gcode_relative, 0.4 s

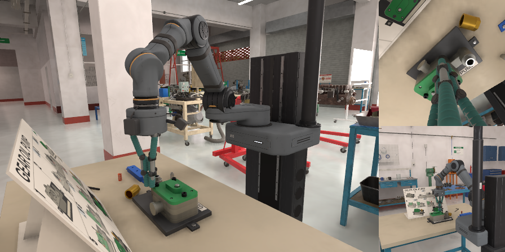R 581 86 881, 1 -1 -100, 1 -100 1, 2. Base. Camera 815 610 1139, -56 -80 -19, -82 58 -3

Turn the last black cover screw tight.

G91 G1 X13.0 Y-12.0 Z0.0 A0.0 B0.0 C0.0 S0.0
M100 (base) 0.0 0.2 0.0
